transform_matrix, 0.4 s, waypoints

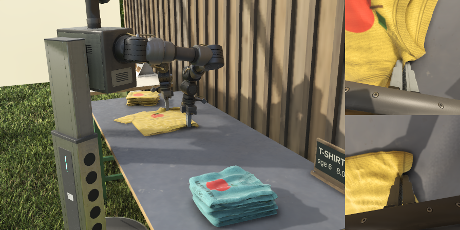R 485 -181 18, 3 7 -100, -47 -88 -7, 4. L 642 127 19, -1 -8 -100, 59 80 -7, 4. Base. Camera -1005 -1460 673, 70 65 -29, 68 -74 -3
right matrix: 0.884 -0.466 0.025 0.485 -0.467 -0.882 0.067 -0.181 -0.009 -0.071 -0.997 0.018; gripper: 0.004
left matrix: -0.806 0.591 -0.007 0.642 0.590 0.804 -0.077 0.127 -0.040 -0.067 -0.997 0.019; gripper: 0.004
base: 0.000 0.000 0.000

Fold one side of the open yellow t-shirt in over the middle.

right matrix: 0.887 -0.461 0.029 0.484 -0.462 -0.885 0.060 -0.181 -0.002 -0.066 -0.998 0.055; gripper: 0.001
left matrix: -0.807 0.591 -0.010 0.636 0.590 0.804 -0.079 0.132 -0.038 -0.070 -0.997 0.057; gripper: 0.001
